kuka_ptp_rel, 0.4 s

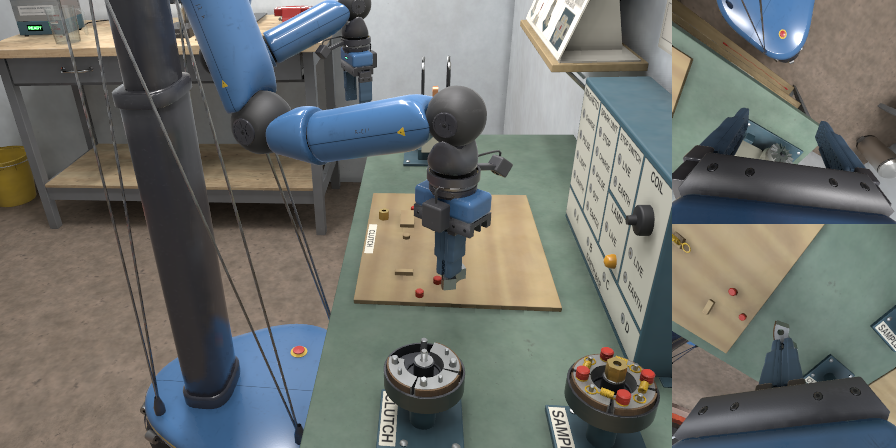R joints 23 11 95 0 -106 105, 467 -381 120, 0 0 -100, 79 -62 0, 4. L joints 21 -25 136 0 -112 5, 259 284 154, 0 0 -100, -44 90 0, 94. Torso joints 776. Base. Camera 438 -1113 593, -15 86 -48, 99 15 -5

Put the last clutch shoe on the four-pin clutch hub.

R: PTP_REL {A1 9.14, A2 2.94, A3 2.55, A4 -0.02, A5 -5.36, A6 6.98}
R: GRIP(0.0)
L: PTP_REL {A1 -0.05, A2 -0.03, A3 0.04, A4 -0.01, A5 -0.01, A6 0.05}
